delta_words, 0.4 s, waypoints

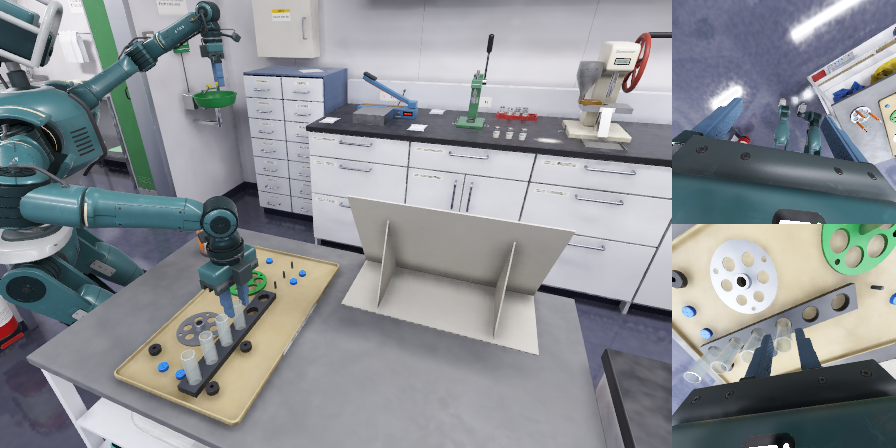R -215 518 587, 0 100 0, 52 0 85, 31. L -415 188 1381, 0 100 0, 38 0 -92, 110. Base. Camera 592, -1 49 87, 100 2 0

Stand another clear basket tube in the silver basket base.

R down 1 tipaway 0 close 12 L right 0 B500500500
